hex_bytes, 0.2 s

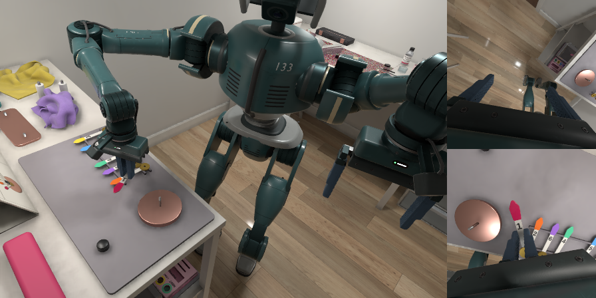R -189 586 558, 0 100 0, -96 0 27, 11. L 268 342 300, 0 100 0, -90 0 43, 110. Base. Camera 664, 8 65 76, 99 -12 0

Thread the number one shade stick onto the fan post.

96366A8107F7808682FFF800800800800800800000800800800
